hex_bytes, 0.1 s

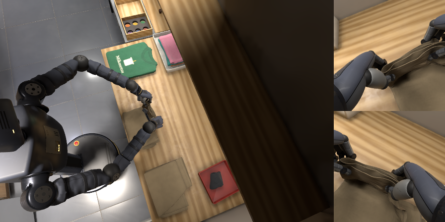R -1 1306 367, -33 91 24, 89 21 41, 0, tips 14 44 122, 22 56 125, 3 57 125, -12 51 121, -27 53 109. L -52 1309 478, -6 92 -40, -91 -22 -35, 0, tips 18 -43 123, 20 -58 126, 3 -52 124, -13 -49 122, -27 -51 109. Base. Camera 2136, 7 95 32, 100 -7 0

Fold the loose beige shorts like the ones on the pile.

7FA8047FC801812803FFF800800800800800800800800800800800800800800800800800800800800800FFF800800800800800800800800800800800800800800800800800800
